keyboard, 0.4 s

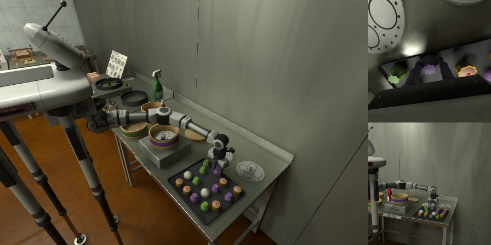R 187 849 756, 0 100 0, 59 0 -81, 42. Base. Camera 872, 0 56 83, 100 1 0

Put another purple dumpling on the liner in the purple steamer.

> r7 x2
